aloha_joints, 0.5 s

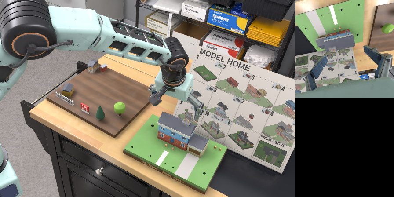R joints 45 33 33 93 -4 44 -43, 602 -150 162, 32 15 -94, -44 90 -1, 132. Torso joints 419. Base. Camera 53 -676 865, 47 58 -66, 81 -59 6
[0.790, 0.568, 0.575, 1.616, -0.077, 0.771, -0.742, 0.96, 0.419, 0.000, 0.000, 0.000]

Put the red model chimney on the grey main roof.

[0.610, 0.560, 0.650, 1.598, -0.131, 0.875, -0.793, 0.42, 0.419, 0.000, 0.000, 0.000]
